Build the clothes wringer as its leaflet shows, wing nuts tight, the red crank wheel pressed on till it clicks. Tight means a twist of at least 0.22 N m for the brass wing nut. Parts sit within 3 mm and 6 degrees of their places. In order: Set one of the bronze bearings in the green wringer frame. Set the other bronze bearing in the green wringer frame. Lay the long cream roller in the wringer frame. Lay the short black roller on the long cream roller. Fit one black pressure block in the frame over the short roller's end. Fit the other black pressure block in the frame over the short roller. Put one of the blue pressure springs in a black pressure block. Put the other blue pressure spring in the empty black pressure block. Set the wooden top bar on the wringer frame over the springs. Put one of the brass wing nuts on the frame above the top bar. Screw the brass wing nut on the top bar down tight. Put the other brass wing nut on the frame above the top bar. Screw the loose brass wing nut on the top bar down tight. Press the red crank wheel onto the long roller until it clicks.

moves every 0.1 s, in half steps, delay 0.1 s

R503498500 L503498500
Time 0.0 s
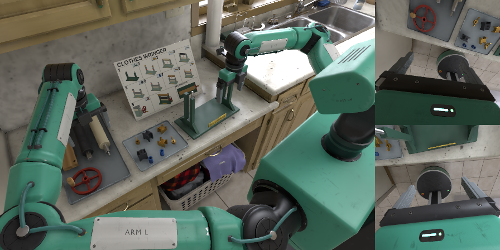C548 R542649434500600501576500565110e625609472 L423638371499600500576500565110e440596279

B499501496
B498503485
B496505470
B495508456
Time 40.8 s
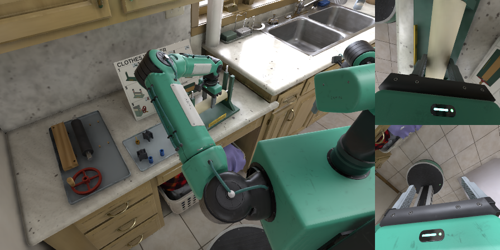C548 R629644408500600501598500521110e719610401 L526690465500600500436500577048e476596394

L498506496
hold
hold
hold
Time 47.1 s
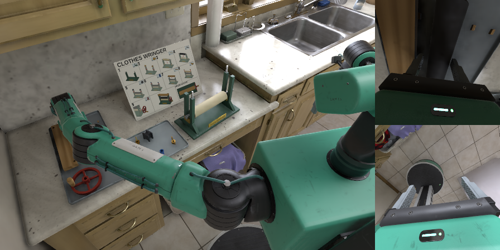C548 R629644408500600501598500521110e719611401 L376707425500600500585500553065e432629353

hold
hold
hold
L504498498500500500460
L504498498500500500460
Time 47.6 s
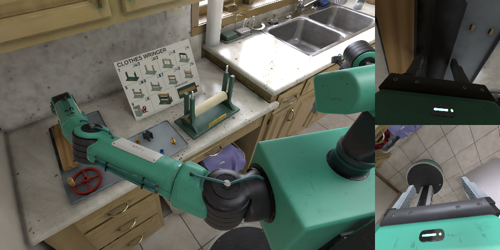C548 R629644408500600501598500521110e719611401 L376707425500600500585500553065e431628353

L501498498500500500460
L501496498500500500460
L501496498500500500490
L501496498500500500490
L501496498499500502490
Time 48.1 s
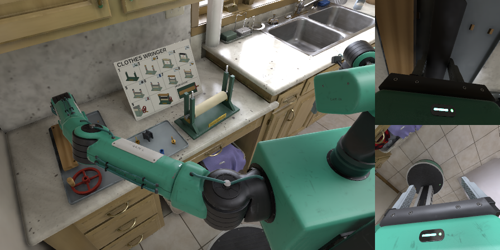C548 R629644408500600501598500521110e719611401 L376707425500600500585500553048e431628353

hold
hold
hold
L503496497500500500500
hold
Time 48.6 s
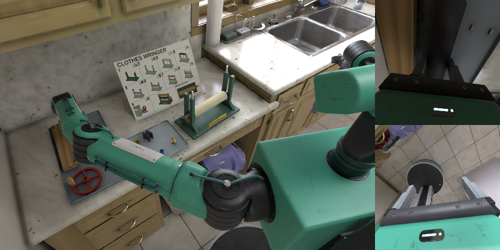C548 R629644408500600501598500521110e719611401 L376707425500600500585500553048e432628353

hold
L510470498500502500500e497480497
L520444498500506500500e492462478
L551424498503516500500e479446452
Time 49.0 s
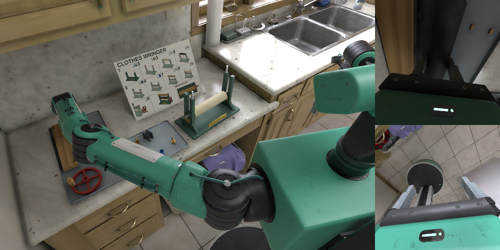C548 R629644408500600501598500521110e719611401 L377706425500600500585500553048e431627352

L583422496501526498500e478448438
L600426494501530498500e480458442
L602430498501532498500e488464451
L602436498501532498500
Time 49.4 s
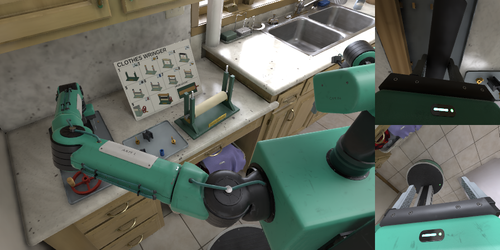C548 R629644407500600501598500521110e719610401 L390692425500600501592500538048e426616339

L602436501500532500500
L603438504500532500500
L606438509501532498500
L605442516501532498500e506478512
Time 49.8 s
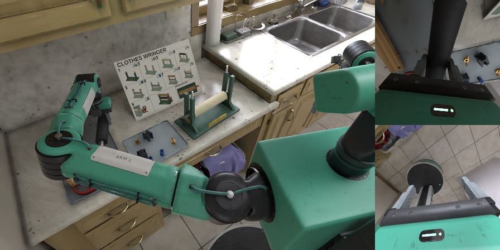C548 R629644408500600501598500521110e719610401 L411680424499600501599500516048e425612331

L605446523500532500500e510474526
L604450533500534500500e516470541
L602456542500532500500e520474552
L602458549501532498500e524476563
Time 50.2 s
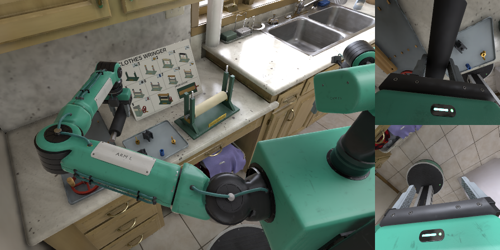C548 R629644408500600501598500521110e719610401 L432671429500600501600500493048e426607334

L599460549501532498500e527478565
L596460550500532500500e533474568
L595460551500532500500e537474571
L597458555503532500500e542476575
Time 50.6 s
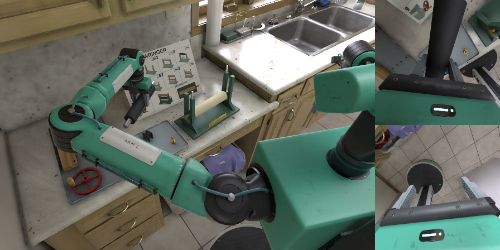C548 R629644408500600501598500521110e719610401 L452664439500600501595500470048e431602347

L596460553503532500500e544478572
L594460553502532501500e550478572
L592460552500532500500e554480573
L594462553500530500500e559484571
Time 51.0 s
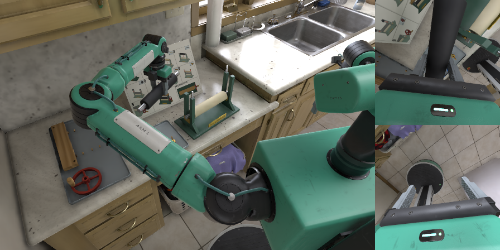C548 R629644408500600501598500521110e719610401 L472657451500600501585500448048e440597361

L592462554503530500500e563484572
L585464548503528500500e560486562
L574466542502526501500e558490555
L556474530500520500500e547496543
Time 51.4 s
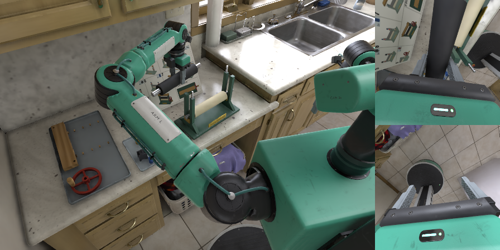C548 R629644408500600501598500521110e719610401 L491650462501600501572500431048e452594375

L538480520500512500500e536498532
L516488508500506500500e520500516
Le509500508
hold
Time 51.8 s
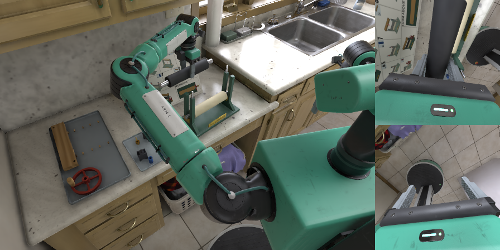C548 R629644408500600501598500521110e719610401 L500647468501600501564500423048e460593382

hold
hold
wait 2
L498494496
hold
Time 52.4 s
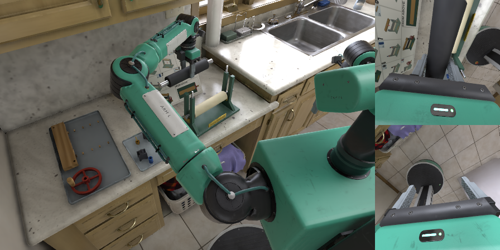C548 R629644408500600501598500521110e719610401 L500647468501600501564500423048e459593381

hold
hold
L531492494
L566492492
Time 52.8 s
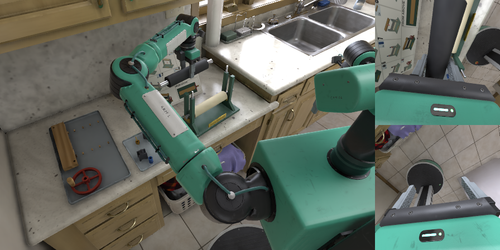C548 R629644408500600501598500521110e719610401 L500647467501600501564500423048e459593381

L594490492499500502500e544490531
L604492492499498502500e553486533
L594504492e549494532
L568518493e537504527
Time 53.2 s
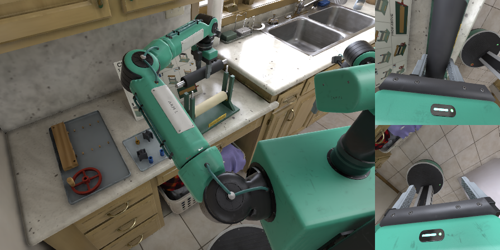C548 R629644408500600501598500521110e719610401 L520647466500600500565500424048e467591386

L535534495500500500500
L509540495
L498536496
L497526497
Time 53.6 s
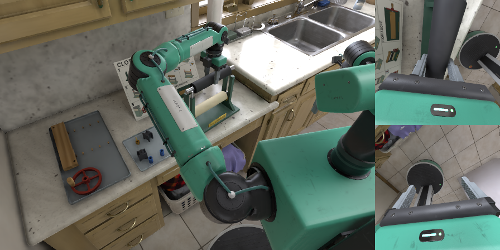C548 R629644408500600501598500521110e719610401 L526655466500600500565500424048e471593390

L498522496
L498520496
L498524496
L500532497e505516509
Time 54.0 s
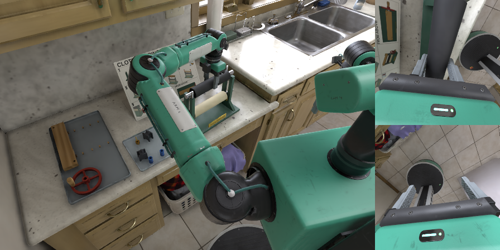C548 R629644408500600501598500521110e719610401 L526661466500600500565500424048e470596390

L497550497e505520509
L497562497e504528511
L497558497
L497542497
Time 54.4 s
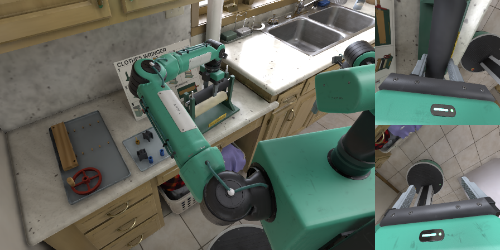C548 R629644408500600501598500521110e719610401 L526674466500600500565500424048e470601392

L498528496
L500520497
L500508497
hold
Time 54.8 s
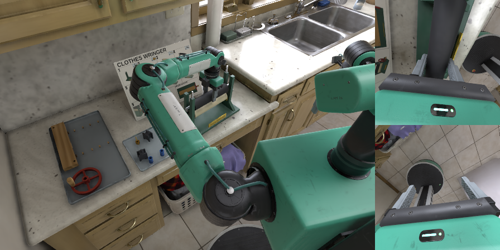C548 R629644408500600501598500521110e719610401 L526680466500600500565500424048e469605393

hold
L497506497500500500511
L497504497
L500500497
L500488497
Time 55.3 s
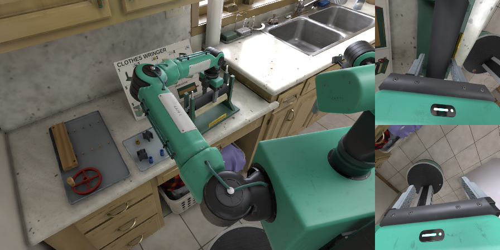C548 R629644408500600501598500521110e719610401 L526681466500600500565501424059e469605393

L500462497
L500432497e505470497
L500404497e508456493
L495394496e506452489
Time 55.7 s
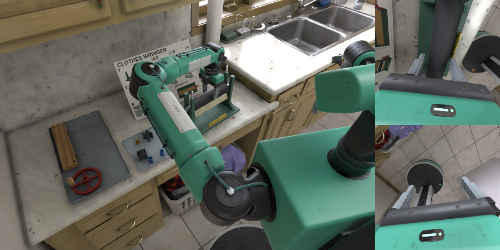C548 R629644408500600501598500521110e719610401 L526673466500600500565500424059e469602392

L472408490500510500500e490464481
L443436485500522500500e470480473
L415464480498532499500e454496465
L401480476498538499500e446502459
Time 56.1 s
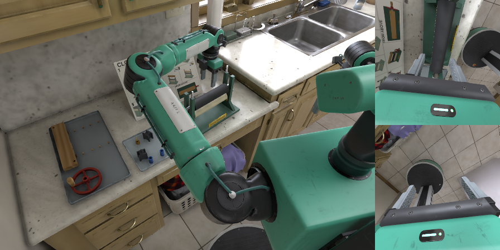C548 R630644408500600501598500521110e719610401 L521655464499600501559501419059e466594387

L397492471499540502500
L400500468502540501500
L404510463500540500500
L406524457500540500500e444524449
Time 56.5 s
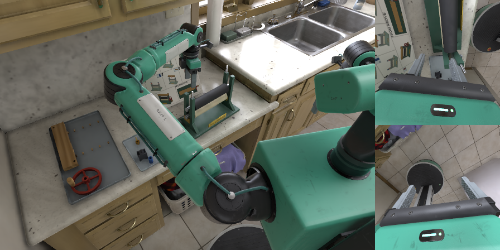C548 R629644408500600501598500521110e719610401 L500653459500600500534501406059e454595377

L416538455499538502500e449524448
L421550451499540502500e452530448
L431560449500540500500e455534448
L436564448500540500500
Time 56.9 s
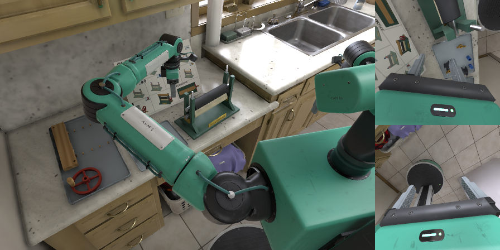C548 R629644408500600501598500521110e719610401 L482660450499600500506500400059e442601365

L440568446500540500500
L440570446500540500500
L440568446500540500500
L442564448500538500500
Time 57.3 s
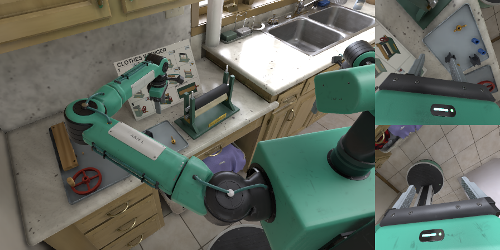C548 R629644408500600501598500521110e719611401 L469675440499600500476500403059e433609353

L444560452500536500500e478524457
L449552458500532500500
L461538468500524500500
L472524477500516500500
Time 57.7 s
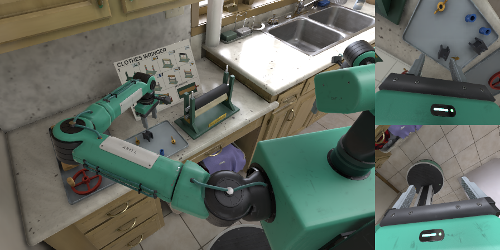C548 R629644408500600501598500521110e719610401 L457688431500600500452500412059e428614343

L486510489502508501500
hold
hold
hold
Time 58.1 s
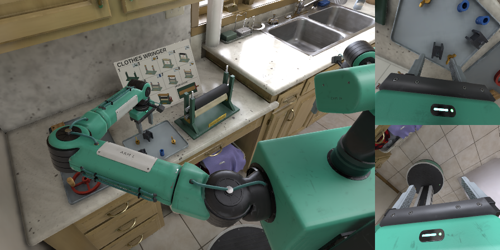C548 R629644408500600501598500521110e719610401 L453692428499600501445500416059e426616339

hold
hold
L502496501
hold
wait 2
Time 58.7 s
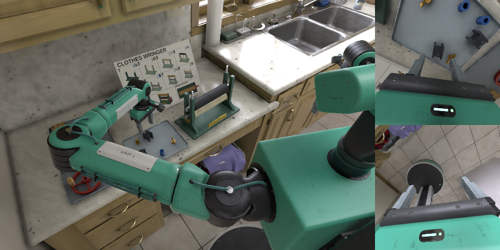C548 R629644408500600501598500521110e719610401 L453691428499600501445500416059e427616340

L503520497498502499486
L504540495
L503550497500502500500
L500546497
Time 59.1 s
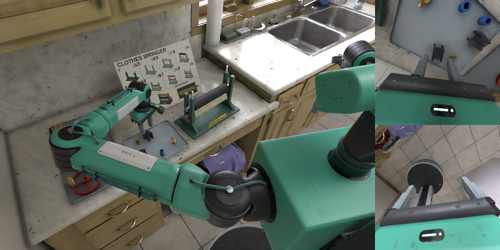C548 R629644408500600501598500521110e719610401 L453696428500600500445500417045e427618341

L500536497
L501526498500500500500
L501512498
hold
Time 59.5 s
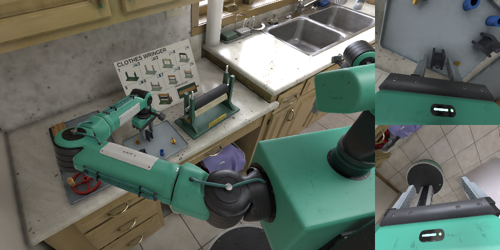C548 R629644408500600501598500521110e719610401 L453704428500600500444500417045e427621342

hold
hold
L501498498500500500460
L501498498500500500460
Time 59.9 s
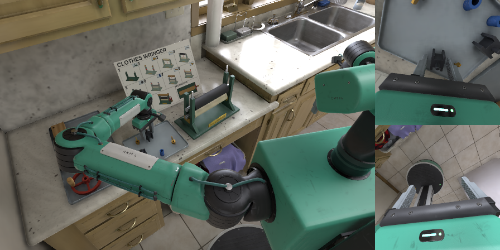C548 R629644408500600501598500521110e719610401 L453705428500600500444500417043e427621342

L501498498500500500468
hold
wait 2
L501468498500500500506e502482501
L503438503
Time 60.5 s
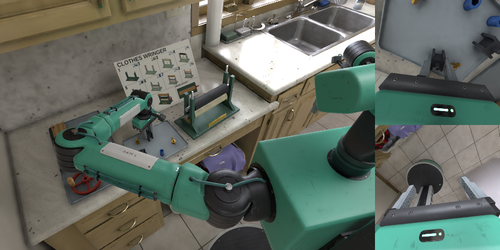C548 R629644408500600501598500521110e719610401 L453704428500600500444500417028e427621342

L514420511500502500500
L528422526500504500500
L549432545500506500500
L565440563500506500500
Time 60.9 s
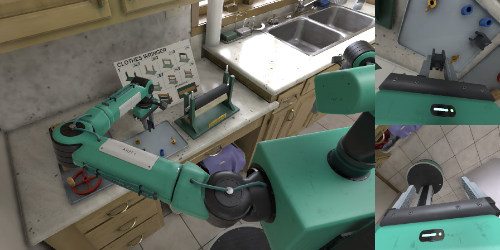C548 R629644407500600501598500521110e719611401 L457689432500600500443500418029e428616343

L573444569500506500500e541470582
L573444569500506500500
L574444568502508501500
L574446565502508501500
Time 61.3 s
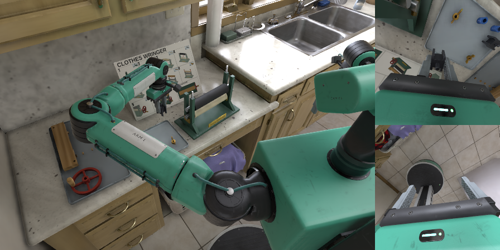C548 R629644408500600501598500521110e719610401 L472677446500600500439500421029e435610358

L575444563500508500500e558478575
L578444563500508500500e563474572
L581444558501506498500e565474569
L584446552503506500500e566478564
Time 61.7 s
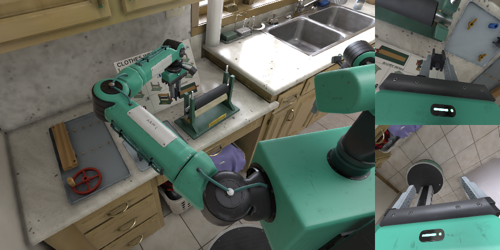C548 R629644408500600501598500521110e719610401 L488666460500600500434499425029e447605373

L586446547502508501500e570478560
L588446543500508500500e576478559
L593446537500506500500e575482553
L597448533501506498500e576482549
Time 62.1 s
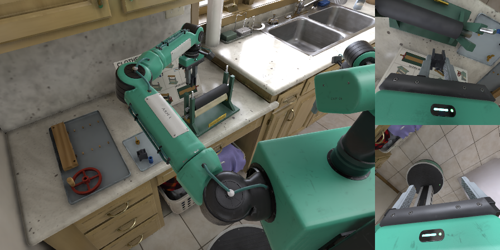C548 R629644408500600501598500521110e719610401 L507655470500600500431500428029e461600385

L598452528501508498500e580480544
L597454527500508500500
L600460529502508501500
L600468532502506501500
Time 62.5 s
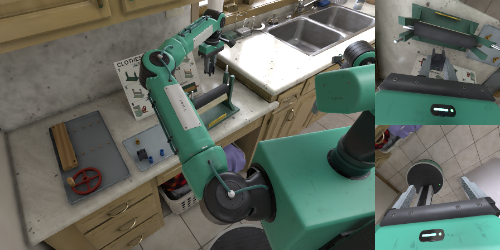C548 R629644408500600501598500521110e719610401 L527646476500600499427499432029e477595394

L593480534501506498500e601500538
L580488532501506498500
L558494527
L537498517502502501500
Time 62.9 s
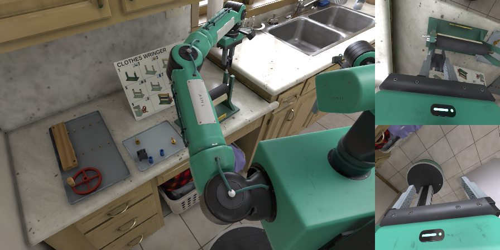C548 R630644408500600501598500521110e719610401 L547642483500600500424500435029e497595402

L516500508
hold
L498498496
hold
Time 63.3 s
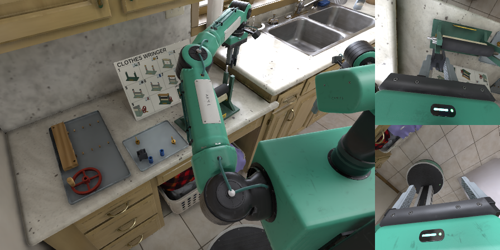C548 R629644408500600501598500521110e719610401 L550642486499600500424500435029e504596404

hold
hold
L497498495
hold
hold
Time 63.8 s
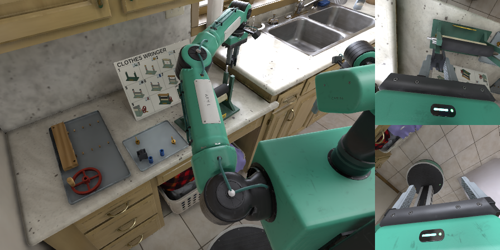C548 R629644408500600501598500521110e719610401 L550642485499600500424500435029e504596404

L498498496
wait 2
L499518494500502500500
L501538493
L499544494
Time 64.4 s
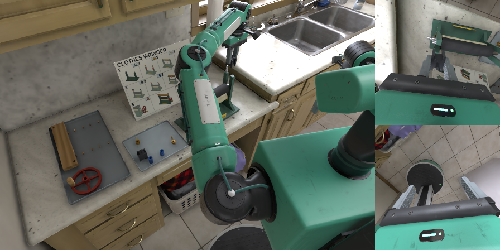C548 R629644408500600501598500521110e719610401 L550643485499600500423500436029e503596404

L497536497e496516502
L498528496e499512502
L498520496e500510500
L498518496
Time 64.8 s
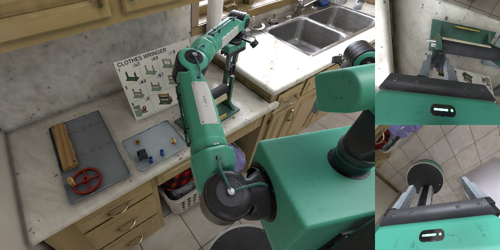C548 R629644408500600501598500521110e719610401 L550652485499600500423500436029e501600404

L497514497
L497510497
hold
hold
